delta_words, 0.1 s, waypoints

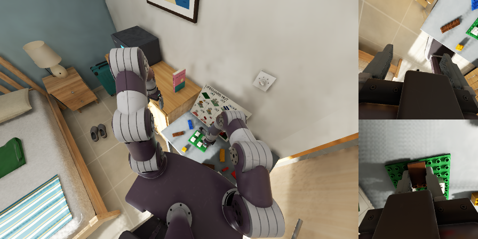R 216 908 342, -1 100 2, -64 1 -77, 31. L -160 613 504, 0 100 0, 90 0 -43, 94. Base. Camera 938, 0 85 53, 100 0 0

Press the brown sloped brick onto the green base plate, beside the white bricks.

R down 3 tipaway 0 close 10 L right 0 tipaway 0 B500500501
